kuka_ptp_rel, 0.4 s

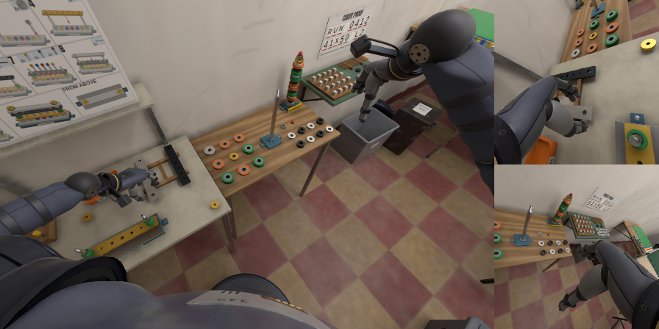R joints 66 38 -46 103 -133 97 -136, 600 -197 1188, 0 0 -100, 100 0 0, 96, tips 15 -12 123, 21 106 124, 4 106 125, -13 107 122, -28 104 102. L joints -37 67 6 110 56 -31 4, 383 421 885, 0 1 -100, -96 27 0, 47, tips 15 -16 124, 24 -78 126, 7 -78 125, -10 -40 66, -21 -40 59. Torso joints 820. Base. Camera 122 14 1520, 56 10 -82, 18 -98 0

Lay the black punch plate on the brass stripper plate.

R: PTP_REL {A1 0.17, A2 -0.22, A3 -0.08, A4 -0.46, A5 -0.02, A6 -0.05, A7 -0.18}
L: PTP_REL {A1 31.62, A2 -7.44, A3 -18.00, A4 -17.06, A5 19.82, A6 -11.63, A7 -33.68}
L: GRIP(47.0)
L: SET_little({little_x 0.4, little_y 1.0, little_z 1.5})
SET_torso({t1 -1.0})
